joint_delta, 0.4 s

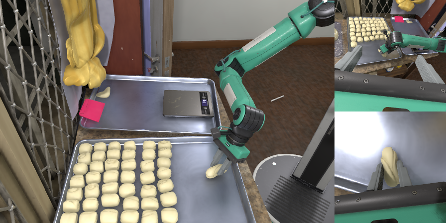R joints 36 36 -42 98 -150 90 59, 648 -292 36, 35 -15 -92, -38 -93 1, 27. L joints 49 21 -27 123 -109 77 1, 533 -1 403, 30 -87 -39, -94 -34 3, 110. Torso joints 728. Camera 1201 -82 764, -60 -47 -65, -63 78 2

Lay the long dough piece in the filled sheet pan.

R489499496492490479502528 L500500500499500500499500
